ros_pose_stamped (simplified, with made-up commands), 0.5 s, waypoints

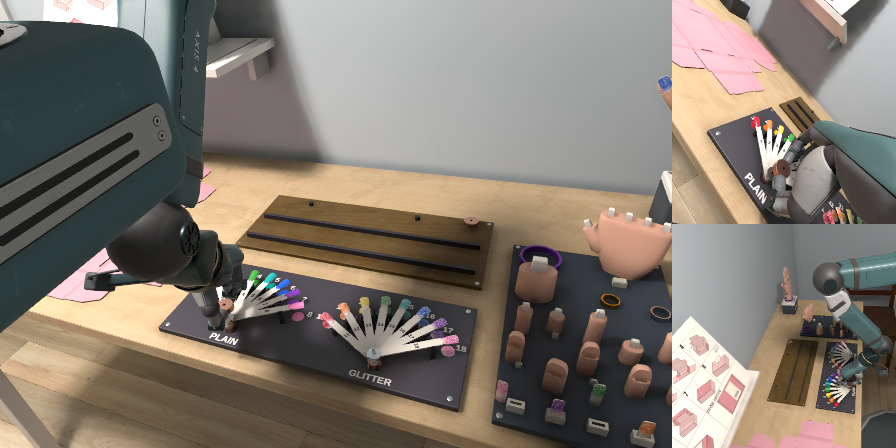R 309 67 842, 0 0 -100, 98 20 0, 9, tips 18 29 107, 18 62 108, 7 45 63. Base. Camera -45 -256 1273, 76 33 -56, 34 -93 -9
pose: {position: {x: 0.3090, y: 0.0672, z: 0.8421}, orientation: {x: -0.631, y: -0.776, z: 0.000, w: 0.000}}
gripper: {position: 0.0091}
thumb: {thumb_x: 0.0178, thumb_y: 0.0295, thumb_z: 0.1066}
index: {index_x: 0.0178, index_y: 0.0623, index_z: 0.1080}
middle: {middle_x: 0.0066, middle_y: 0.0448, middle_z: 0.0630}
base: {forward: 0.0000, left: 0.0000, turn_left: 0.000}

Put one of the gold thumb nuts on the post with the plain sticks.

pose: {position: {x: 0.3096, y: 0.0686, z: 0.8374}, orientation: {x: -0.628, y: -0.778, z: 0.000, w: 0.001}}
gripper: {position: 0.0000}
thumb: {thumb_x: 0.0158, thumb_y: 0.0325, thumb_z: 0.1046}
index: {index_x: 0.0188, index_y: 0.0564, index_z: 0.1056}
middle: {middle_x: 0.0066, middle_y: 0.0452, middle_z: 0.0637}
base: {forward: 0.0002, left: 0.0000, turn_left: 0.001}
